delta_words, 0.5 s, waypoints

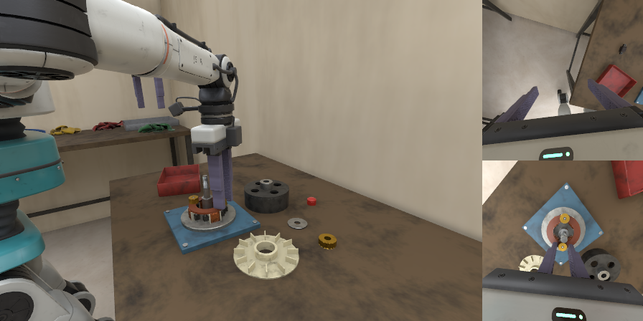R -50 232 485, 0 100 0, 36 0 93, 29. L -351 53 968, 0 100 0, 78 0 -63, 128. Base. Camera 292, -1 29 96, 100 5 0

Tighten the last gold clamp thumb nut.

R away 3 ccw 52 close 29 L right 0 B500500500
